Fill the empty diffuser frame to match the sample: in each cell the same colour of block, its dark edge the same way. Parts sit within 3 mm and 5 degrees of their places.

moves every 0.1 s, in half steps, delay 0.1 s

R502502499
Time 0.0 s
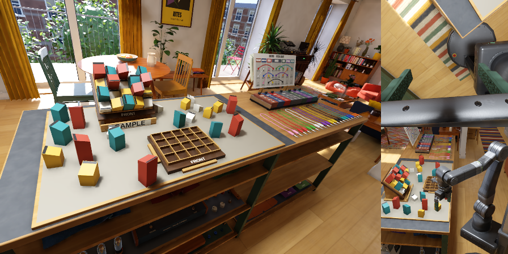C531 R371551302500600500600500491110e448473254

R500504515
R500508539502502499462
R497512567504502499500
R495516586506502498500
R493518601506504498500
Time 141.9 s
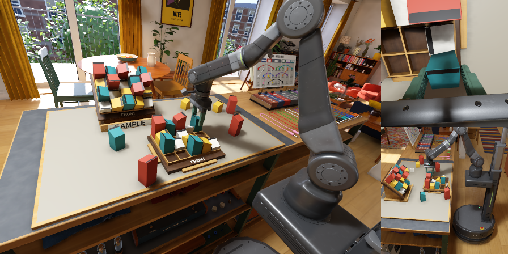C531 R519607442500600500451500587054e567491388

R504456499500500500518
R504444499
R509444512
R519450534500498500500
R532466558500496500500
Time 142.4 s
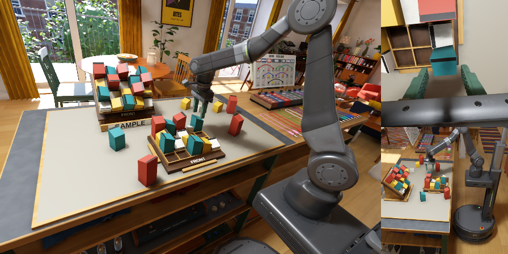C531 R519596442500600500451500587054e572487385

R541484576500494500500
R545500585500492500500
R545506587500494500500
R547506587500494500500
R547506587502494499500
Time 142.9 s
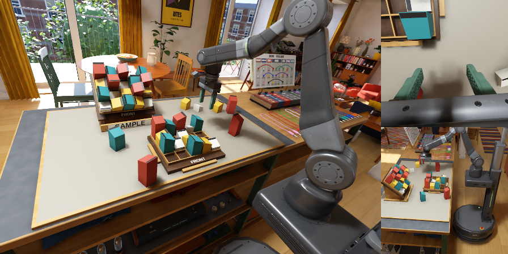C531 R529592463500600499446501584072e575490395

R548506589502494499500
R545506587500494500500
R545506587500494500500
R545506587502492499500
R547508587502492499500
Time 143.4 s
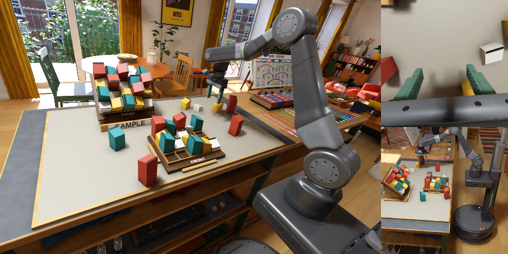C531 R542594487500600499441501581072e577497410

R547510587502494501500
R544514583500494500500
R541518576500494500500
R533524562
R523526541502498499500
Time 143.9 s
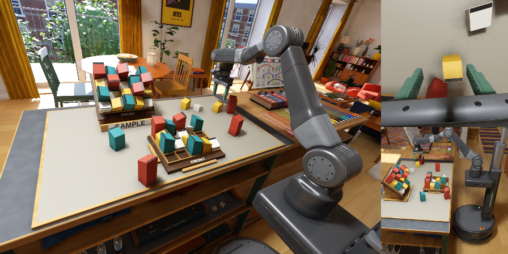C531 R554598510500600499436501577072e579509426

R512520522
R504508507
hold
R499498498
hold
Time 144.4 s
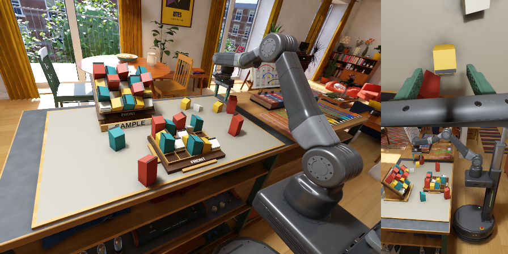C531 R557603516500600500435500576072e580514431

hold
hold
hold
R499498496
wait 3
R499516496
R497534495501500502500
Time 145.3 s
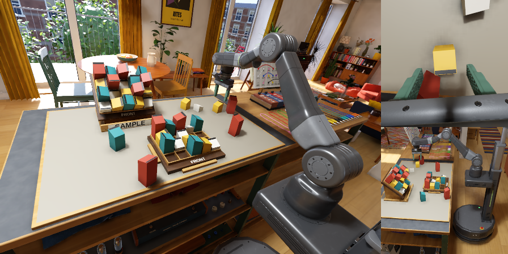C531 R557603516500600500435500576072e579514431

R497552497
R499558498
R499548498
R499530498500500500461
R501512498
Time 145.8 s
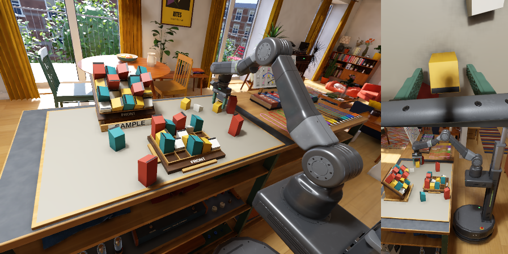C531 R556616516500600500435500576072e578518434

R501504498
hold
hold
hold
R499496498
R499484498
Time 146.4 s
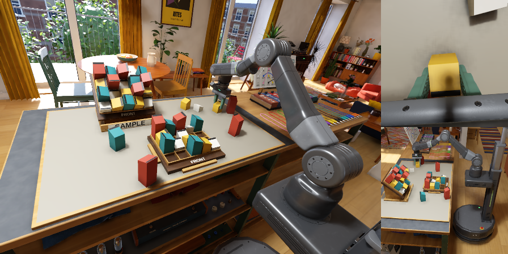C531 R556617516500600500435500576044e578519434

R501470496500502500500
R496454478500512500500
R490446455500522500500
R482448430500534500500
R477456413500544500500
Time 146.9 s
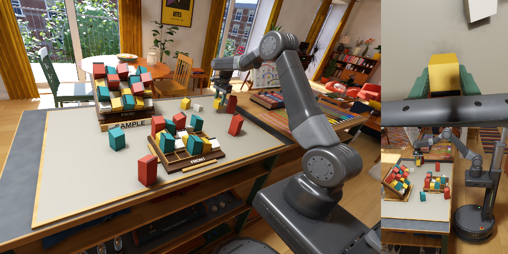C531 R555607509499600500445500583044e579513429

R475464405500548500500
R477466405500550500500
R477468405498550501500
R477468405498550501500
R475468405498550501500
